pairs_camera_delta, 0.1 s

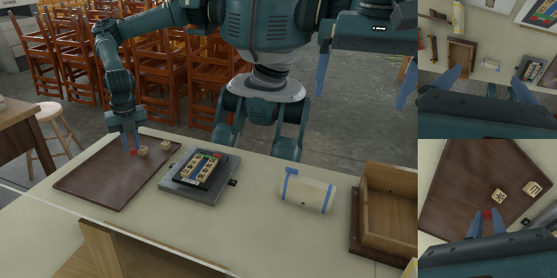R -235 23 857, 2 84 54, 91 -24 34, 21. L 243 -73 458, 2 84 54, -91 -21 36, 110. Base. Camera 538, -2 -84 -54

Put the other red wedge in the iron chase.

R: position x=+34 y=-20 z=-14 rotation rx=+0.7 ry=+7.1 rz=+3.5 grip=-10 | L: position x=+0 y=+0 z=+0
